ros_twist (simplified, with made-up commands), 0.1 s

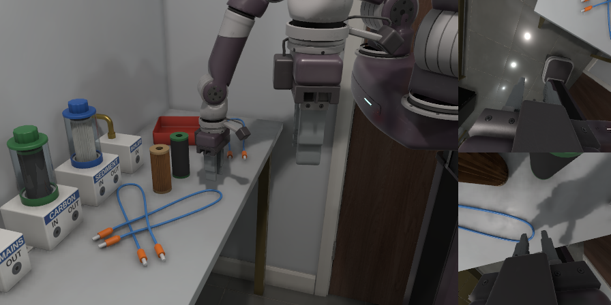R 474 -64 854, -1 0 -100, -36 -93 0, 28. L 316 398 1153, 0 0 -100, 0 -100 0, 40. Base. Camera 390 890 1382, 4 -90 -44, -100 -5 0

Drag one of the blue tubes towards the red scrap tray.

right_twist: {linear: {x: -0.006, y: 0.005, z: -0.024}, angular: {x: 0.00, y: 0.00, z: 0.00}}
right_gripper: {position: 0.028}
left_twist: {linear: {x: 0.000, y: 0.000, z: 0.000}, angular: {x: 0.00, y: 0.00, z: 0.00}}
left_gripper: {position: 0.040}
cmd_vel: {linear: {x: 0.000, y: 0.000}, angular: {z: 0.00}}
